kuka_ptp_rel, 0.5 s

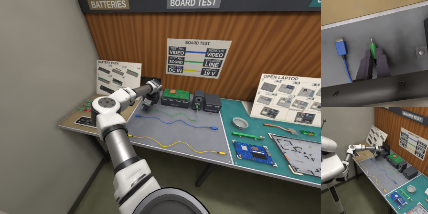R joints -53 102 107 76 97 87 -113, 821 273 26, -1 42 -91, 100 1 -1, 9. Torso joints 558. Base. Camera 253 19 556, 74 17 -65, 22 -98 0

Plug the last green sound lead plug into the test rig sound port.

PTP_REL {A1 -6.59, A2 2.59, A3 -5.36, A4 11.75, A5 2.14, A6 -8.02, A7 23.15}
GRIP(0.5)
SET_torso({t1 1.1})
